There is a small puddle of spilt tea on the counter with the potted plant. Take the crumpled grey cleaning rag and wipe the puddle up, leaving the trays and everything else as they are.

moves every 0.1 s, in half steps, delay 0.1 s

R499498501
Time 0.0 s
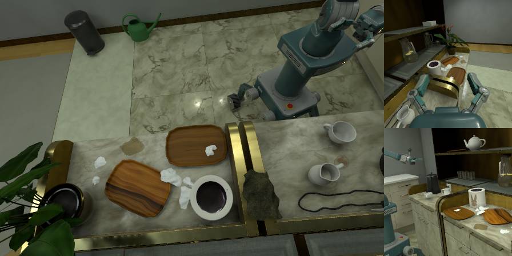C566 R585593352411508455455502589070

B499498500
B498494500
B495487500
B492480500
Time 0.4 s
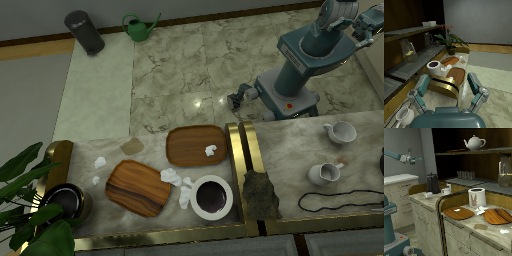C566 R584593352411508455455502589070

B489473500
B487468501
B486463501
B484458500
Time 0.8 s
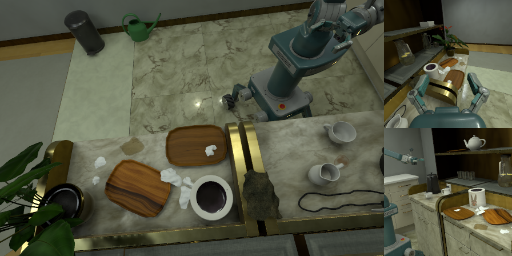C566 R570593351411508455455502589070

B481453500
B479448501
B478444501
B477441500
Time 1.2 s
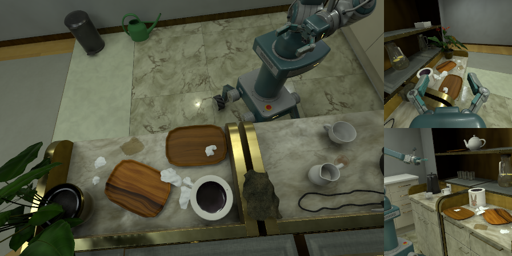C566 R548593350411508455455502589070

B476439500
B475436501
B474435501
B474434501
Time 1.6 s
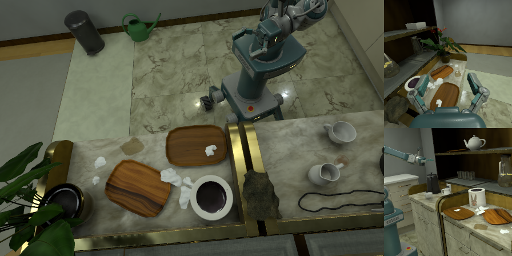C566 R518593349411508455455502589070

B474433500
R499498499 B474433500
B474434501
B474436501
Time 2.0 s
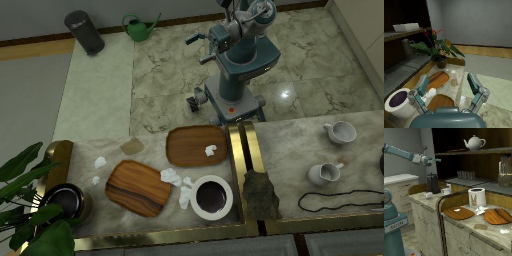C566 R487593347411508454454502589070

B476438501
B477441501
B478444500
B479448500
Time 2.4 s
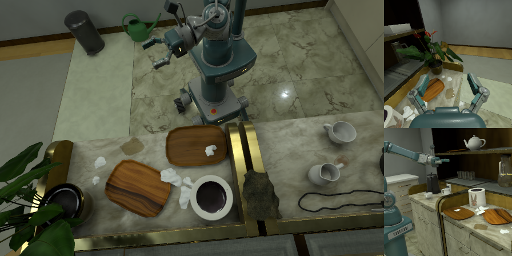C566 R458593345412509454454502589070

B481452501
B483457501
B485463500
B487468500
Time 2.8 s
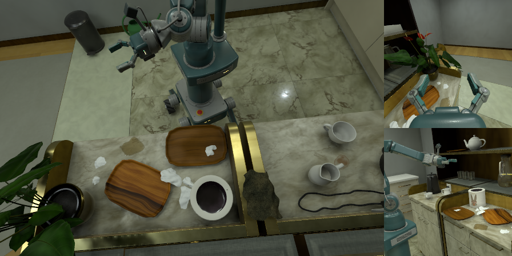C566 R435593344412509454454502589070

B490474500
B493480500
B495486500
B497492500
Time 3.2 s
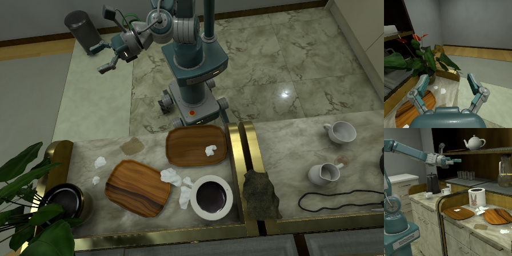C566 R424593343412509454454502589070

hold
hold
hold
hold
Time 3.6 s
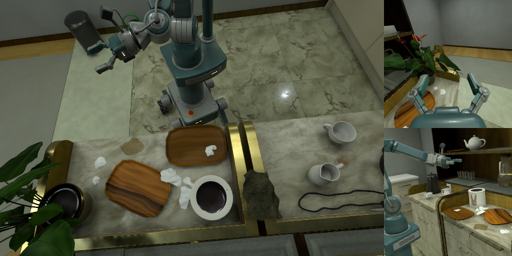C566 R423593344412508454454502589070

hold
E501500
E516500
E544500
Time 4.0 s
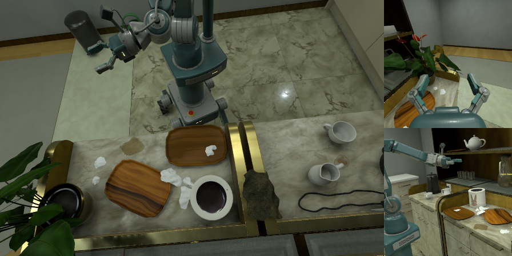C566 R423593344412508454454502589070

E578500
E605500
E619501
E614501
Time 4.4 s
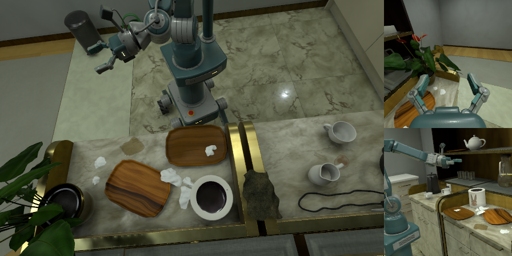C566 R423593343412508454454502589070

E591501
E557500
hold
hold
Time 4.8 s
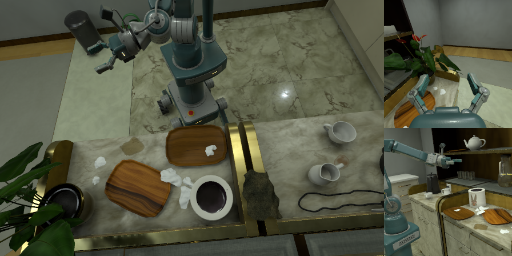C566 R423593344412508454454502589070

hold
hold
hold
hold
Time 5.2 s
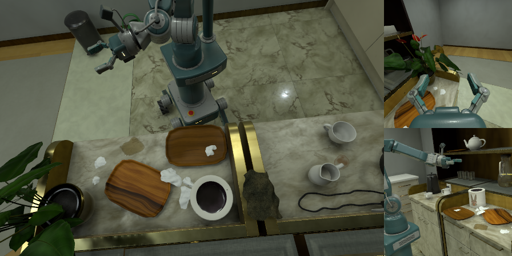C566 R423593344412508454454502589070

R519506489504496498500
R540516475506490496500
R559526460510484495500
R573534451514482493500
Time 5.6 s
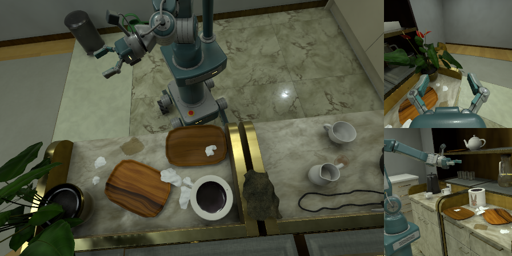C566 R429596340414512450450501586070

R578536446513480491500
R580536444513478491500
R582538444513478491500
R582538444513480491500
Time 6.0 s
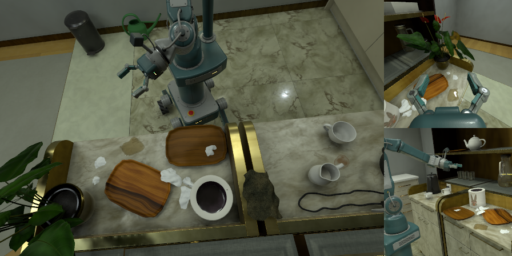C566 R447604328424522439437495578070

R582538446514478493500
R582536446514478493500
R580536446513478491500
R580538444513478491500
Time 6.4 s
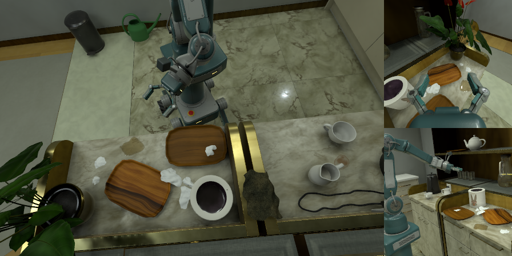C566 R465613316435533431426492566070

R582538446513478491500
R580536446513480491500
R580536446513478491500
R580536446513478491500
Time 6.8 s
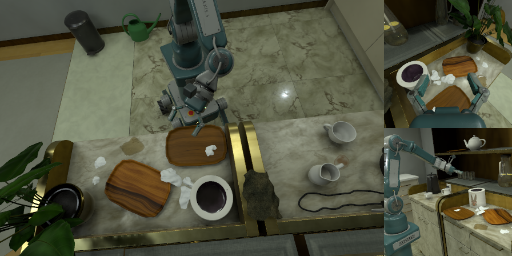C566 R484622303449544426416490553070

R581536448513478491500
R582538446513478491500
R582536446513478491500
R580536446513478491500
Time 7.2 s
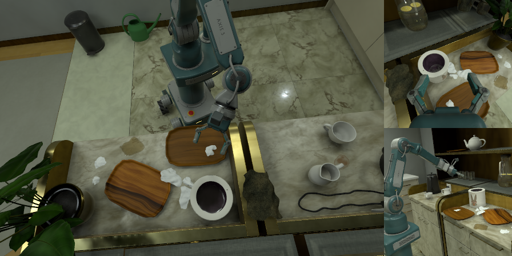C566 R502631291464555425408491538070

R581536448513478491500
R581536448513480491500
R578534446513480491500
R578534446513478491500
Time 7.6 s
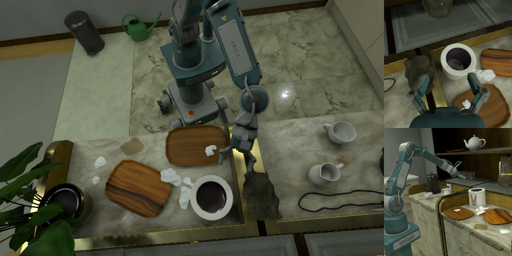C566 R520639279479565427403494523070

R579534448513478491500
R573532453511480491500
R557524462510484493500
R538516473506488496500
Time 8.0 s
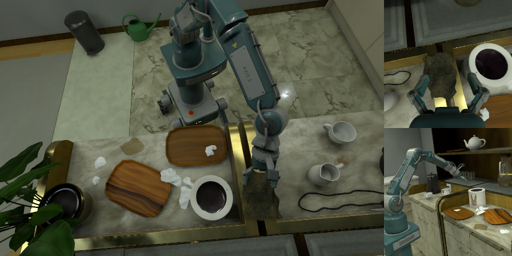C566 R537647268494572431400498507070

R517506487
R504498496500498498500
R498496500
hold
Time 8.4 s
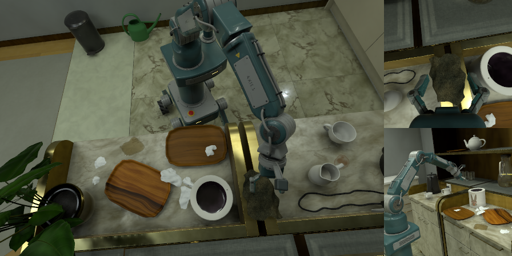C566 R541649265497574432400500503070

hold
hold
R496494502
R496492502
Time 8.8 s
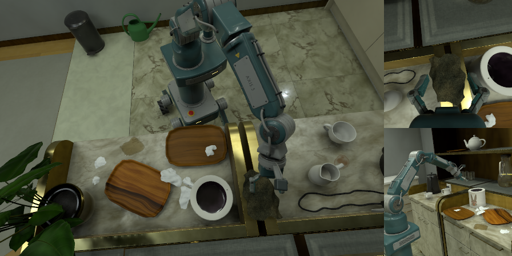C566 R541649265498574432400500503070

R496494502
hold
hold
R496518498
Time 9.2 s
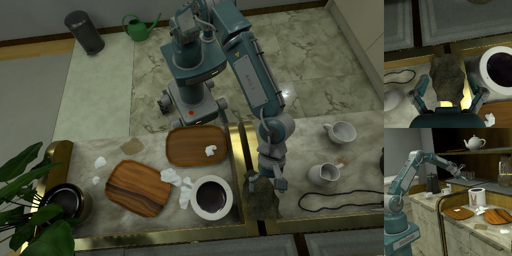C566 R541648266498574432400500503070

R496540496500500500494
R494560494
R494566494500500500492
R494564496
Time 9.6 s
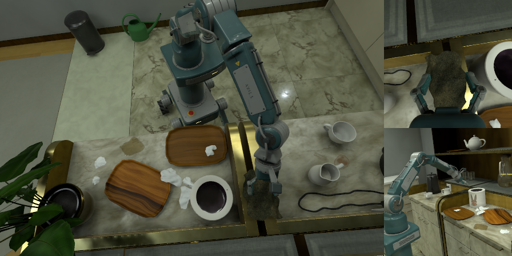C566 R540659264497574433400499503063

R496552498
R496538500
R498530500
R498514500
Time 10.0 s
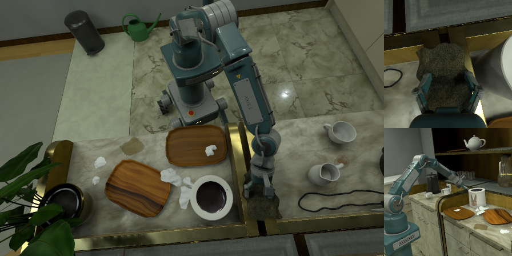C566 R540670264497574433400499503061

hold
hold
hold
hold
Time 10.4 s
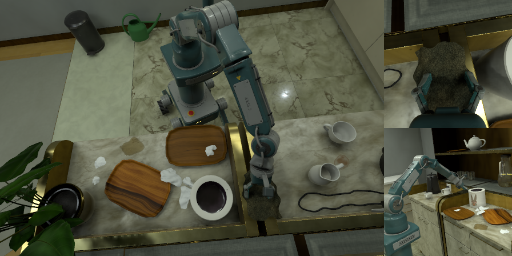C566 R540671264498574432400500503062

hold
hold
hold
hold
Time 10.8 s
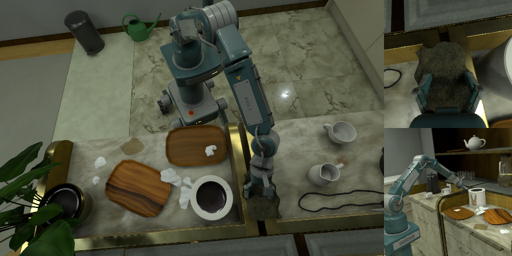C566 R540671264498574432400500503062

R498500502500500500490
R498498502500500500490
R498494502502500500490
R498494502502500500490
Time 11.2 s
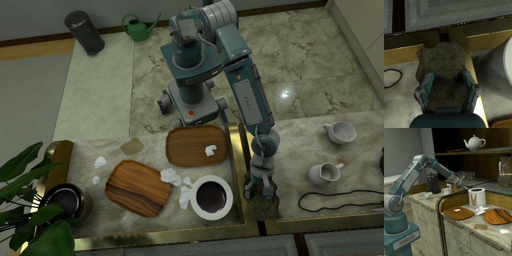C566 R540670264498573432400500503053

R496494500500500500490
R496494502500500500490
R498496502500500500490
R498494502500500500490
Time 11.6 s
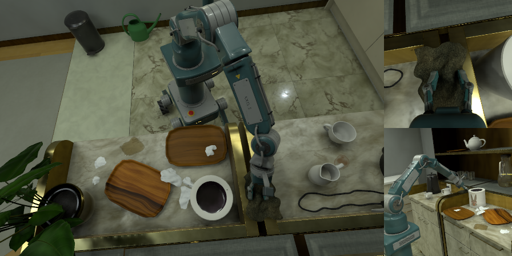C566 R540669264498574432400500503035

R498478502500500500490
R498456502500500500490
R498434506500500500490
R499424512500500500490
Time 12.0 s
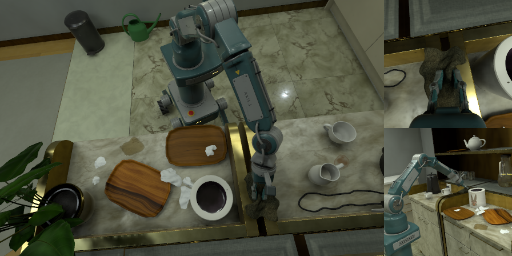C566 R540663264498574432400500503017

R499418520500500500493
R500422526
R498436524
R497456516
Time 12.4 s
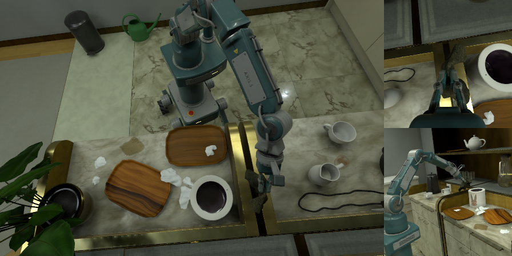C566 R540647269498574432400500503007

R499476508
hold
hold
R498496502
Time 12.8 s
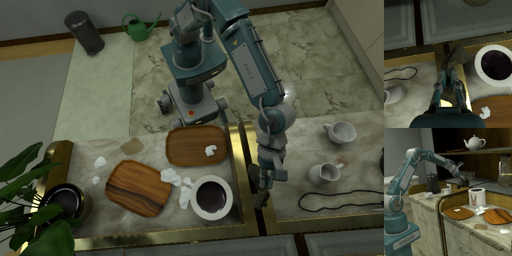C566 R540643270498574433400500503007

R498496502
hold
R500496502
hold
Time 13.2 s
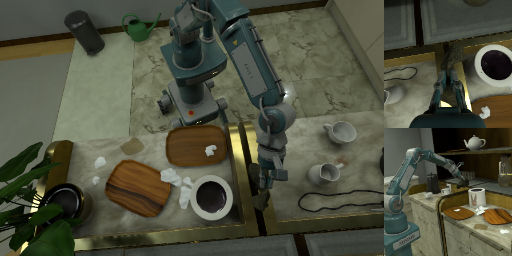C566 R540643270498574433400500503007

hold
hold
hold
hold
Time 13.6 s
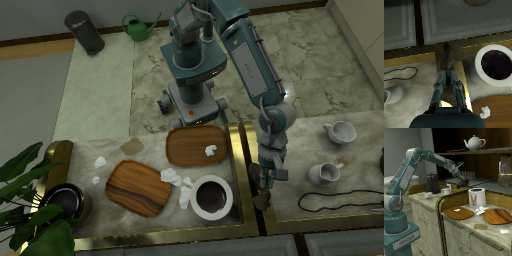C566 R540643270498574433400500503007

hold
hold
hold
hold
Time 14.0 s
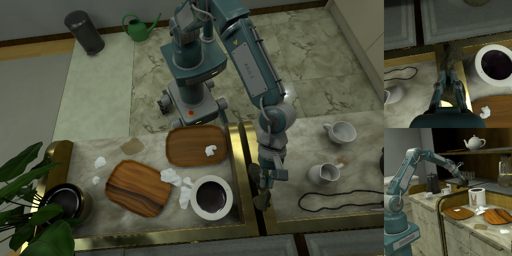C566 R540643270498574433400500503007

hold
R477498514502504500500
R456498527502508500500
R435498539502510500500
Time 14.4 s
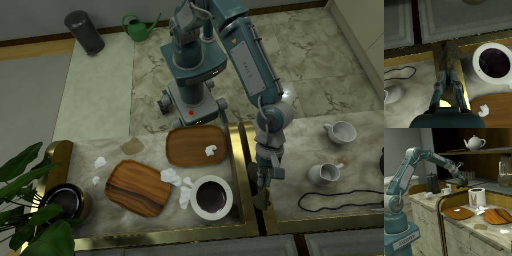C566 R537643272496574433400500505007

R417500548504512500500
R409500553506512498500
R410500555504512498500
R410502555504514500500
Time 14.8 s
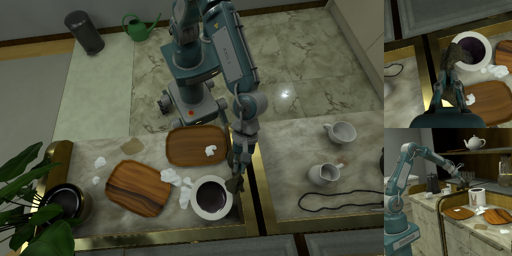C566 R520644282492576436401501514007

R409502553506514500500
R407504553506516500500
R407506551504516500500
R409510549504518500500
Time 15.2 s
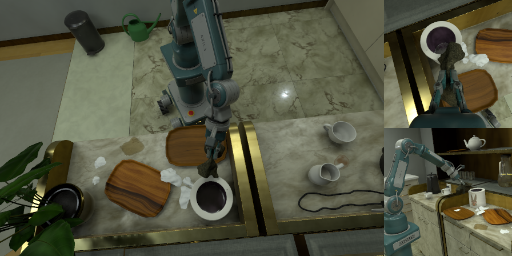C566 R500645294485578439403501524007

R409514547504520500500
R407518545502520500500
R407520543502520500500
R407524541502522500500
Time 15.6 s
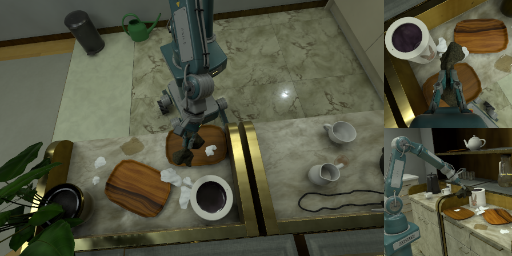C566 R480649304477579443407501538007

R407528539502524500500
R408530535500526502500
R408532535500526502500
R408536533500526500500
